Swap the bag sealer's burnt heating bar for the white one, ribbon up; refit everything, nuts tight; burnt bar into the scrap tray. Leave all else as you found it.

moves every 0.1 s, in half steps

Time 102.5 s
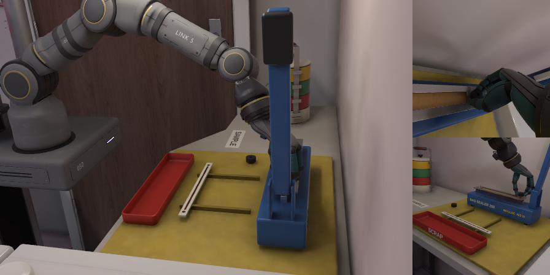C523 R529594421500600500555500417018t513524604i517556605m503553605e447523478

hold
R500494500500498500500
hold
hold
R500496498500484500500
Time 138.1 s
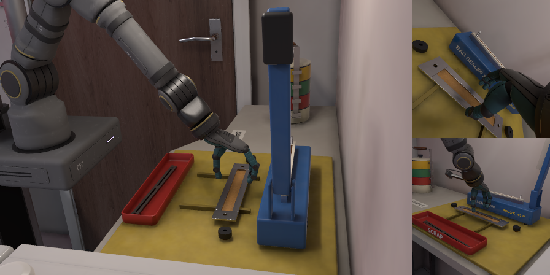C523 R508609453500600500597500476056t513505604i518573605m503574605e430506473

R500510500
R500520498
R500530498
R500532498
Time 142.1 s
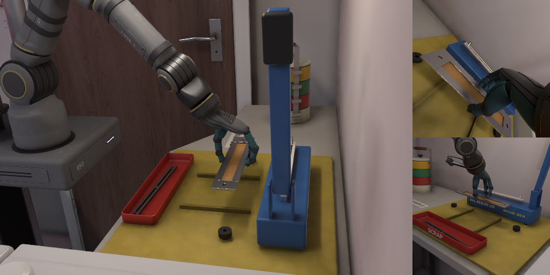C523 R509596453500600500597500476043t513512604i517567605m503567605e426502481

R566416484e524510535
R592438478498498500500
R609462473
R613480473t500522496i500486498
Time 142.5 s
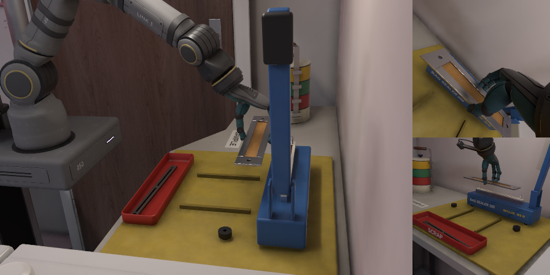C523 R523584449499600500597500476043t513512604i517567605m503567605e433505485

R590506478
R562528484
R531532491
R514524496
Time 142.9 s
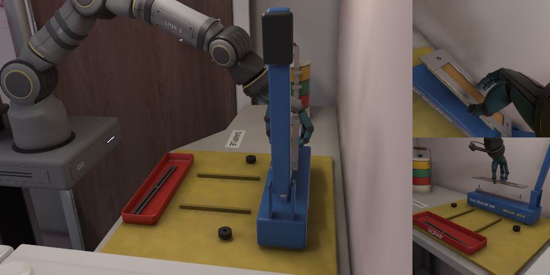C523 R535587446499600499597501477043t511512604i518567605m503567605e443515483

R504512497
hold
R500502498
hold
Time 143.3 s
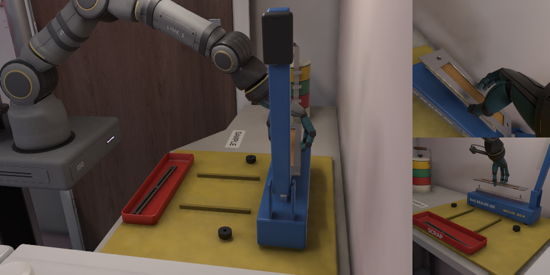C523 R536589446500600499597500477043t511512604i518566605m503567605e443516482

Rt503522496
hold
hold
R500508500500502500500
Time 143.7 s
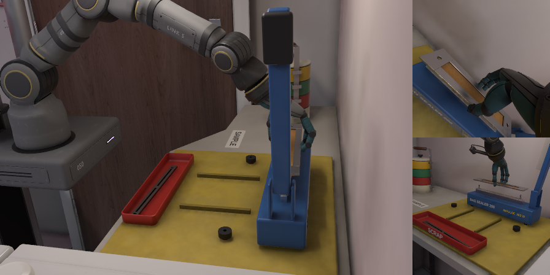C523 R536589446500600499597500477043t512512604i518567605m503567605e444516482

R500516500500504500500
R500522500
R500518500500504500500
R500512500
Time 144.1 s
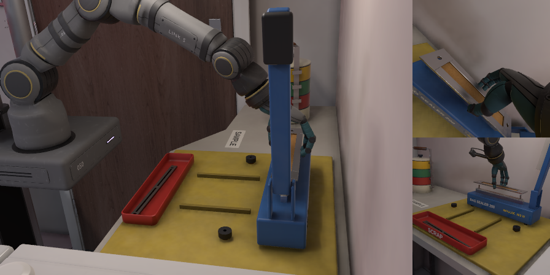C523 R536592446500600499597500475043t512512604i518567605m503567605e444517482

hold
R500502500500502500500
hold
hold
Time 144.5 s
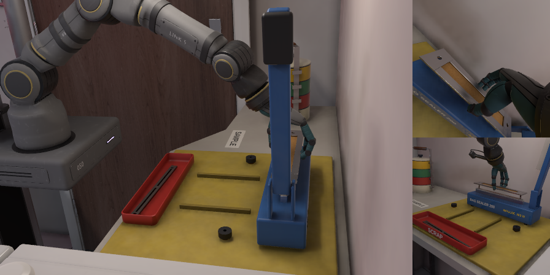C523 R536593446500600499596500473043t512512604i518567605m503567605e445517483

hold
R498502500500498500500
R498506498
R498508498500498500500
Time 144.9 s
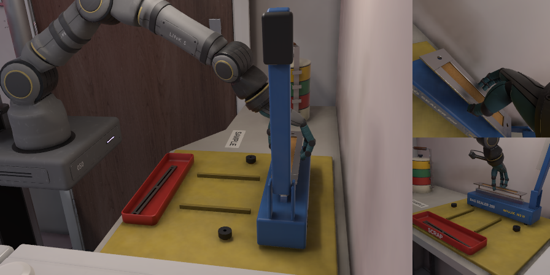C523 R536594446500600499597500474043t512512604i518567605m503567605e445517483

R500508498
R500506500
R500504500
hold
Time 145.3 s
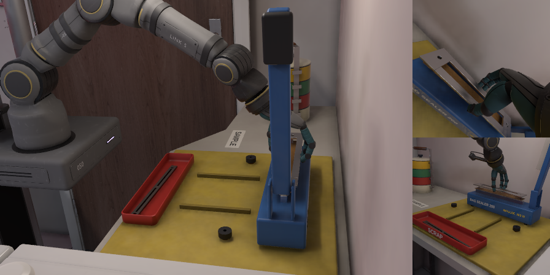C523 R536595446500600499597500474043t512512604i518567605m503567605e445518482

hold
hold
R500506498
R500512498
R498516498498498500500
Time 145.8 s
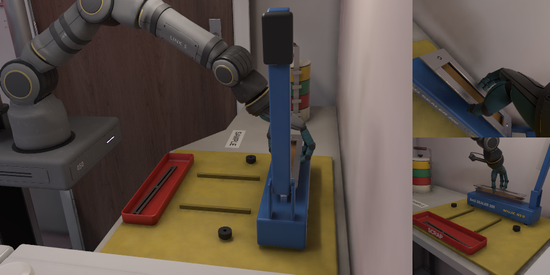C523 R536596446500600499597500474043t512512604i518567605m503567605e445518482

R498514500
R498510500
R500506500t502516498i500490499m500494499
Rt500506500i500496500m500498500
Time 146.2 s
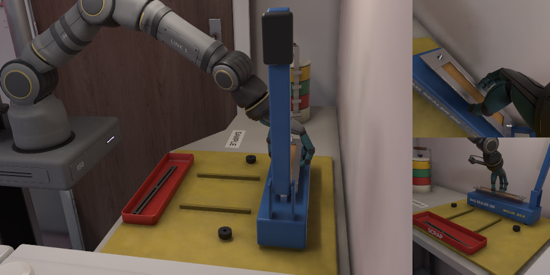C523 R536598446500600498597500475043t512512604i518567605m503567605e446519482

Rt500499500i500501500m500501500
Rt500499500i500501500
Rt500499500i500502500m500502500
Rt500498500i500502500m500503500
Rt500494500i500506500m500506500
Rt500493500i500507500m500506500
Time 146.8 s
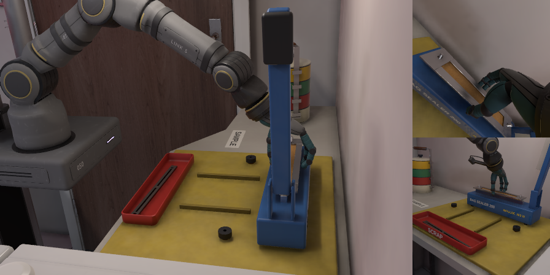C523 R536598446500600498597500475053t512506605i518572606m503572606e446519482

Rt500495500i500505500
hold
hold
Rt501500500
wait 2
R500478498t500505500i500495500m501494500
R498458502t500510500i500490500m501489500
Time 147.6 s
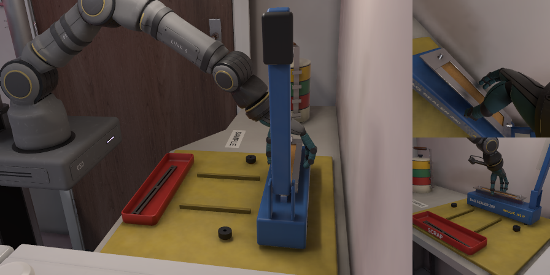C523 R536598446499600498597500475058t513504605i518574606m503574606e446519482

R491442522500494500500t500511500i500489500m500488500
R481444549502490500500t500509500i500496500m500495500
R470460583502486500500t500503500i500496500m500496500
R461480613502484500500t500503500
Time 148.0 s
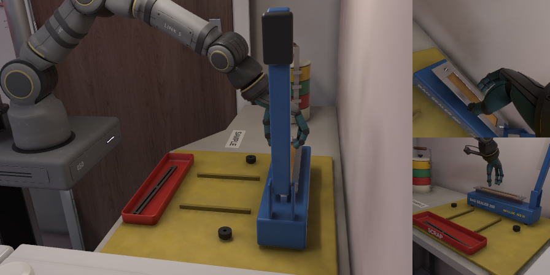C523 R534590451500600498598500479039t513514605i518566606m503564606e441512485

R453496631502482502500i500496499m500497499
R452502635502482502500t500509499i499492499m500496499
R450506635502482502500t500501500i500499500m500500499
R453516629502484500500m500501500
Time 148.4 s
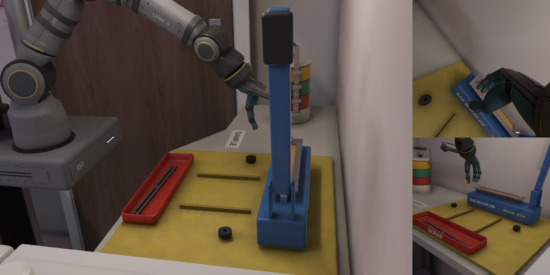C523 R526589476500600499599500490028t513519604i517559605m504561605e433505493

R459550603500484500500
R470586569500484500500i500502500
R481604537502486502500
R490598514502490502500
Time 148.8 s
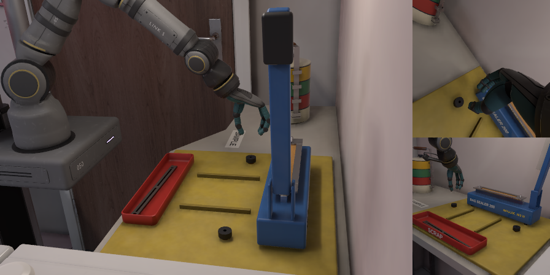C523 R521600490500600499600500499033t513516605i518562605m504562605e433505494

R494568503
R498540500
hold
R502506498
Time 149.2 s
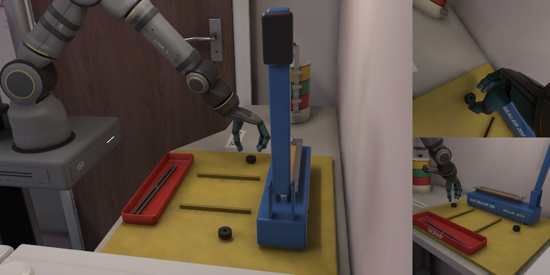C523 R520610491499600500600501501034t513516605i518563605m504562605e437509490

hold
R500500498
hold
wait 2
R500510498
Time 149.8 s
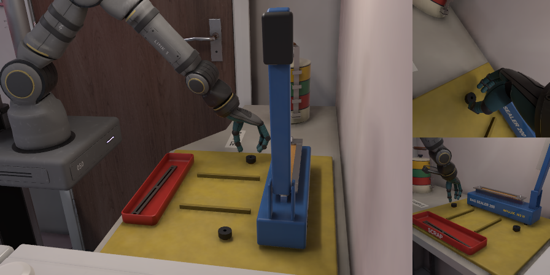C523 R520610491500600500600500501034t513516605i518563605m504562605e437509490

R500520498
R500528498
R500530500
R500526498
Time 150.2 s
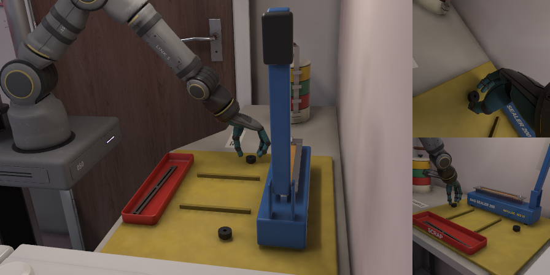C523 R520614491500600500600500501034t513516605i518563605m504562605e439511488

R500522500
hold
hold
hold
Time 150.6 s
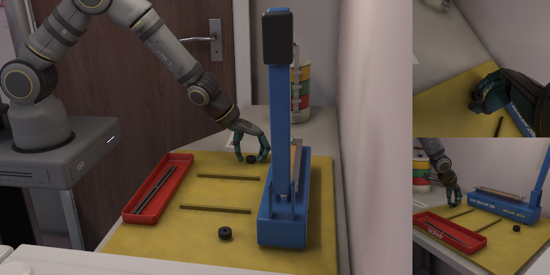C523 R520617491500600500600500501034t513516605i518563605m504562605e441512487

hold
Rt500506500i500495500m500496500
hold
Rt500506500i500495500m500496500
Rt500505500i500495500m500496500
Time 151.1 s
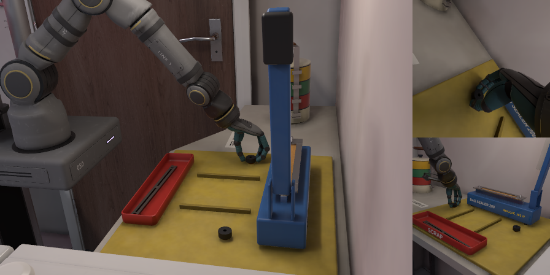C523 R520617491500600500600500501024t513522605i518558605m504558605e441512487

Rt500505500i500495500m500496500
Rt499500500i500497500m500496500
Rt500502499m500501500
Rt501510497i500494498m500499499
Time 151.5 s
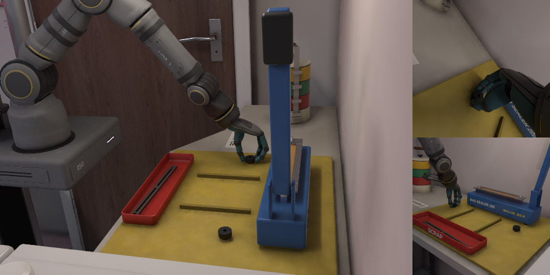C523 R520617491500600500600500501022t513522605i518556606m503557605e441512487

Rt502518495i499490497m500497499
Rt502522493i499487496m500493498
Rt502520493i499487496
Ri499486495
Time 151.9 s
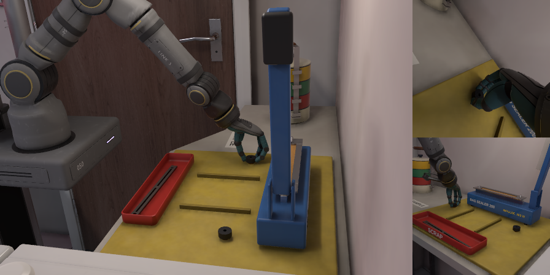C523 R520617491500600500600500501018t513525604i518556605m503556605e441512487

hold
Rm501493497
hold
hold
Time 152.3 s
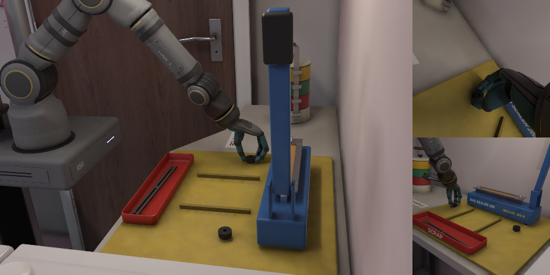C523 R520617491500600500600500501018t513525604i517555605m503556605e441512487

R500484498
R500464498500496500500
R500430498500490500500
R500402498500484498500
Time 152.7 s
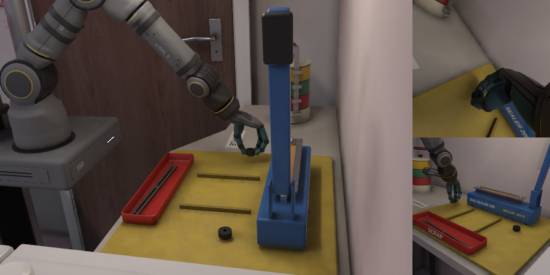C523 R520610491500600500600500505018t513525604i517555605m503556605e438510488

R503378493500478500500e444454505
R512370486500474500500e452462501
R539386466500472500500
R570414441500472500500
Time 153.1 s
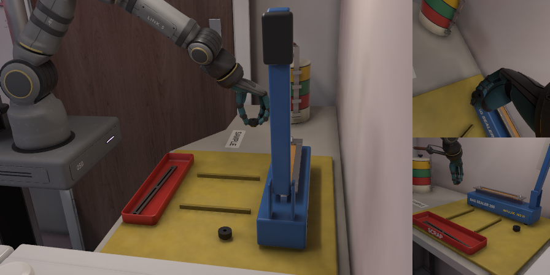C523 R524589488500600500598500519018t513525604i517555605m504556605e431503488

R593446421500472500500
R602472414500474500500
R585504424502478500500
R562528444502486500500
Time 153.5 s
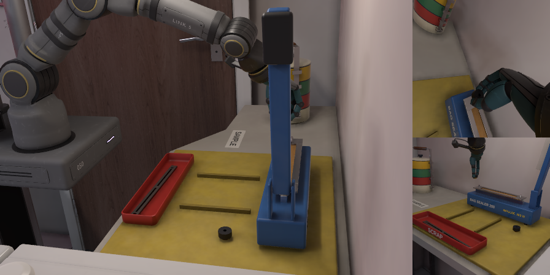C523 R539586474499600500594501534018t513525604i517555605m504556605e441514480

R536532468
R516524485500498498500
hold
R502504498
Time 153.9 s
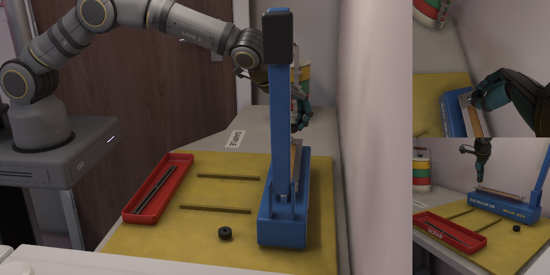C523 R542590472500600500594500535018t513525604i517555605m504556605e446520477

R500502500
hold
hold
Rt501520493m500494498
hold
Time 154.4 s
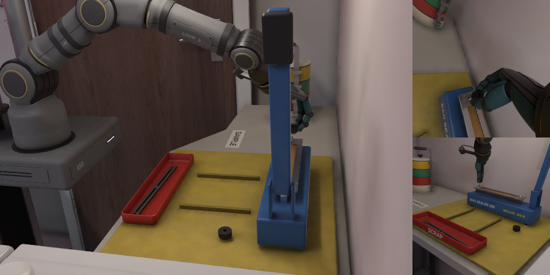C523 R542590472500600500594500535018t513525604i517555605m503556605e446520477

hold
R498506500
R498512500
R498516500
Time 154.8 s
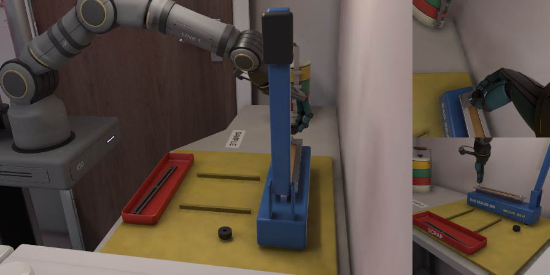C523 R542590472500600500594500535018t513525604i517555605m503556605e446520476

R498514498
R498510498
R500508500
R500506500
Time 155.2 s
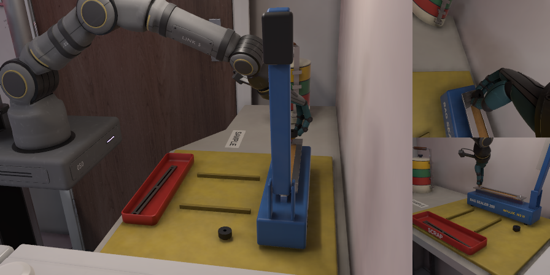C523 R542593472500600500594500535018t513525604i517555605m503556605e446521476

hold
hold
hold
hold
R500504498t501521492i500485495m501493497
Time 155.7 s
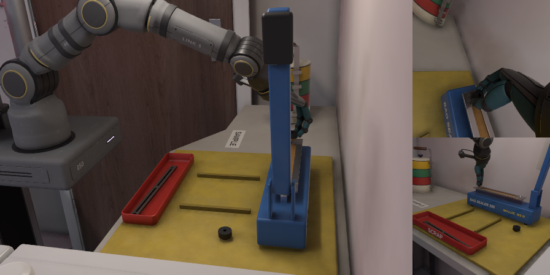C523 R542594472500600500594500535018t513525604i517555605m503556605e446521476

R500508498500502500500t501522492
R500508498500522500500
R500506498500548500500t502522492
R500506498500582502500
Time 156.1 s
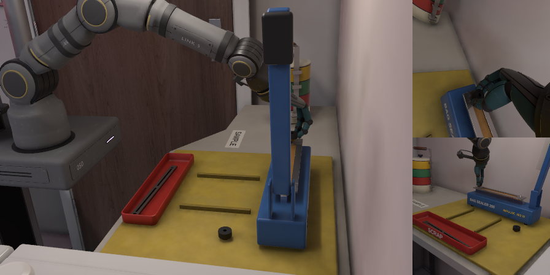C523 R542594472500600500597500525018t511525604i519554605m504556604e446520478

R500508498500610502500
R499506496500626502500
R499504494498632500500
R499502494496634499500
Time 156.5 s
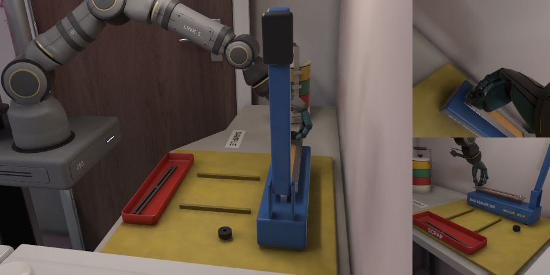C523 R542595472499600502592502460017t511525604i519555605m504556604e447520500

R499500496496632499500
R499500496496616499500
R497500496496586499500t503516495i498489497m500494499
R497500494496518499500t501506499i499496499m500498500
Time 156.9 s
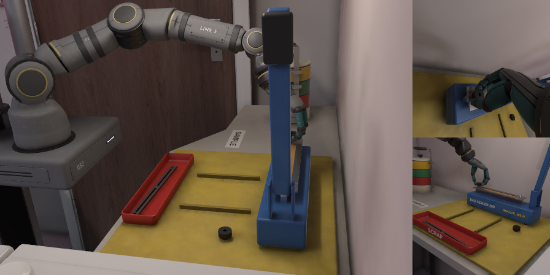C523 R542594472500600501547501411018t512525604i519555605m504556604e452536512

R497500494498452500500t500499500i500501500m500501500e483462505
R495502495500398502500t499499500i501501500
R495504497502372502500t499499500i501502500m500503500
R498504498500362500500t499499500i500502500m500503500
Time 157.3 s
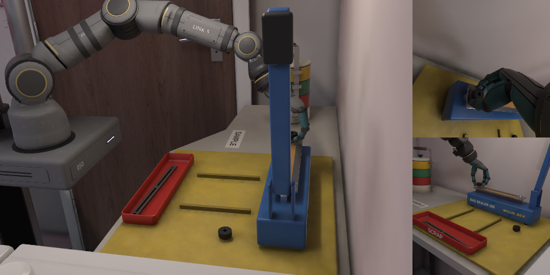C523 R542595471498600501578502438023t513522605i519557606m504557605e449526508

R500498500500358498500t499497500i500504500m500504500
R500492502499356496500m500502500
R502490502501356496500t500501500i499497500m500498501
R504488499503362495500t500503500i499495500m500496501
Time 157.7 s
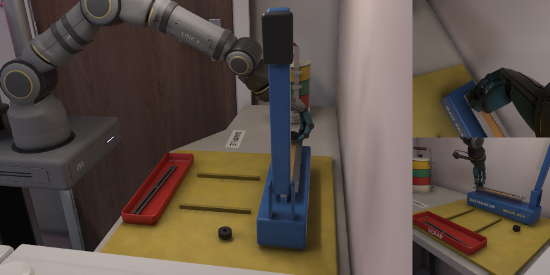C523 R542596472498600499599503516027t512520605i519560606m504560605e446520482

R503488495503384495500
R501492494503454495500t500505499i499498499m500499499
R499496496502532498500t501514496i499494498m500498498
R498500500502596500500t502521493i499488496m500495498
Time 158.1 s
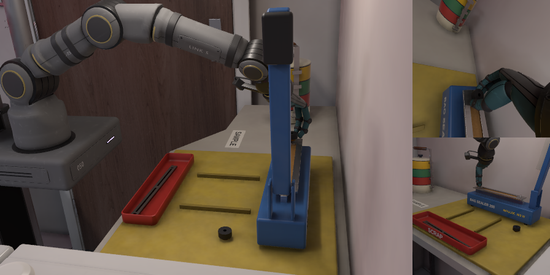C523 R542595472500600499586501551021t513523605i518556605m504557605e448526473

R498502500500628500500t502523492i499487496m500495498e481438612
R500502498500640500500i499486495m500494498
R499500496500642500500i499485495
R501498494498642498500
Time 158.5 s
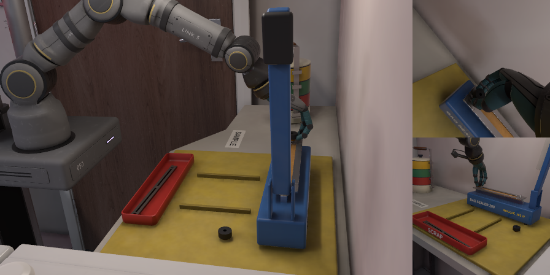C523 R542595472498600501597502477018t512525604i517556605m503556604e446519494

R501494494495642497500
R501494496495638497500
R500494498495618497500t501516495i500488497m500496499
R500496498496548499500t500506498i500496499m500499499
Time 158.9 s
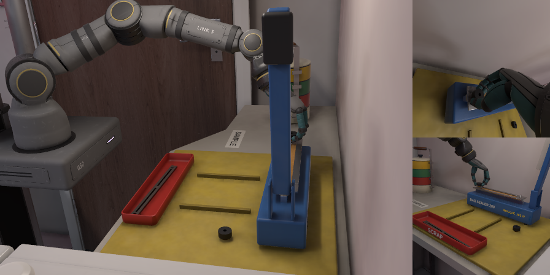C523 R542595472500600502553502415018t513524604i517555605m503555604e451534512

R497496496496468501500t500500499i500501500m500501500
R497498496500404500500t500499500i499502500m500502500
R495500497500372500500t500499500i500503500m500503500
R496502499500362500500t499499500i500503500m500503500
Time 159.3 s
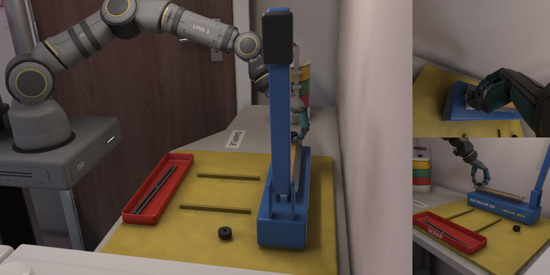C523 R542595471499600501572502430022t514522604i517557605m503556604e449526507

R498498500500358498500t499498500i500503500
R503492504499356496500i500502500e491480335
R505490503501356496500t499502500i501498500m500500501e504524352
R504488499503362495500i501496500m500497501e518562382
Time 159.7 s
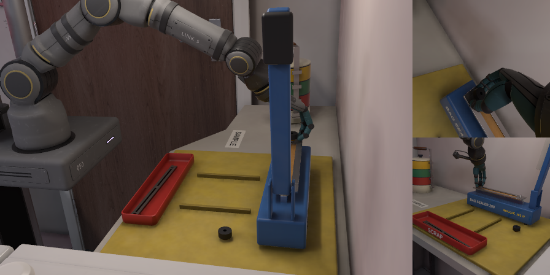C523 R542596472498600499600503505027t513520604i517561605m503559604e446520482

R501490496503382495500i500496500
R501494494503454495500t500501500i499500500m500501500
R499498496502532498500t501509498i500496499m500500499
R500500500502596500500t501517495i500491498m501497499
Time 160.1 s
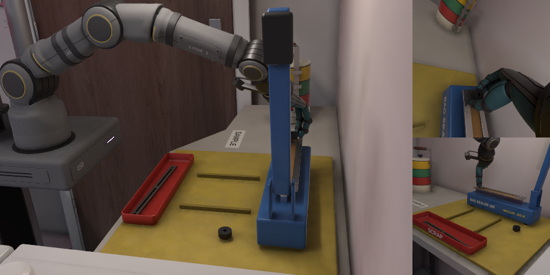C523 R542595471500600500586500550023t513522604i517558605m503558605e448526473

R498500500500626500500
R498500500500638500500t503516495i499490497
R500500498500642500500t504517494i499489496m500496498
R501498496500644498500t505519493i499487495m500495498
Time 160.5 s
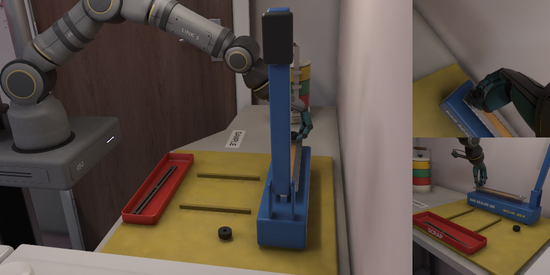C523 R542595472498600501597502477019t511526603i518557605m504556604e446519493

R502494498495642497500
R504492499493636497500t504518494i499486496
R502494500494624499500m500497499
R502496500496586499500
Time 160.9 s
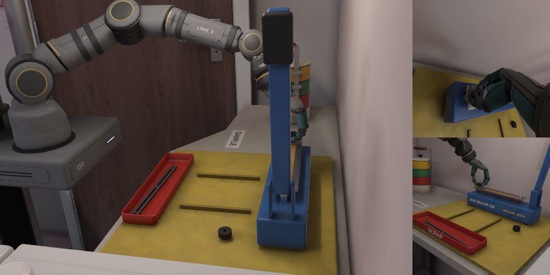C523 R542595472499600502559502420018t512525604i518556604m504555604e451534511

R500496498496546499500
Rt504520492i499488496
hold
R500496498
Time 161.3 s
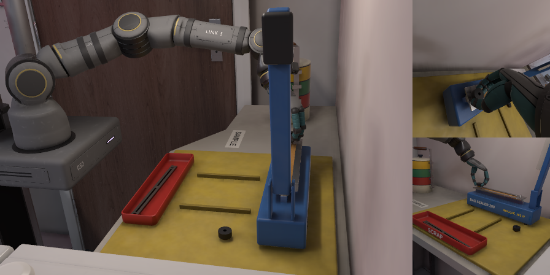C523 R542595472500600500534500406018t512525604i518556605m504555604e454540510

hold
R502496498500480500500t502510497i499494498m500498499
R501496496500442500500t500500501i500499500m500499500
R499496496502404500500t500499500i500501500m500501500
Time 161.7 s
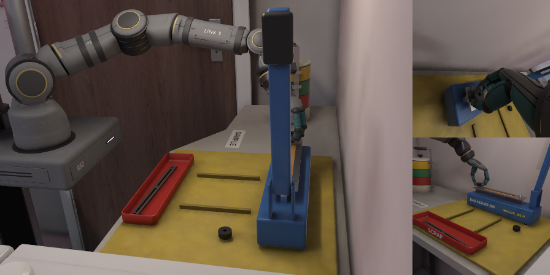C523 R542595472500600500539500408019t512524604i518557605m504555604e452537511

R497498496502378502500t500499500i500502500m500502500
R496502499500364500500t499500499i500503500m500503500
R498502500500358500500t499499499i500503500m500504500e478422360
R500496502500356498500m500502500
